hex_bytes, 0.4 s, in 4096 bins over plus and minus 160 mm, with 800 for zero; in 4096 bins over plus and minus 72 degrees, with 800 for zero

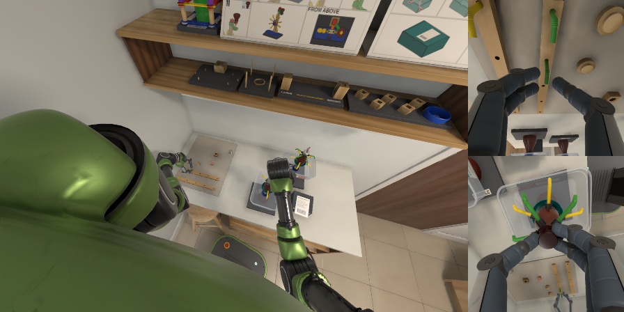R 193 725 338, 0 100 0, -43 0 -90, 15, tips 0 -16 144, 12 16 146, -12 16 146. L -303 948 523, 33 94 -2, 28 -8 96, 16, tips 0 17 145, 12 -16 146, -12 -16 146. Base. Camera 1019, 0 83 55, 100 0 0

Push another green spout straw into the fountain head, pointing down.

7F6801800800800800FF18008008008008008008008008007F58068407F98007E3E0C800800800800800800800800800800800800
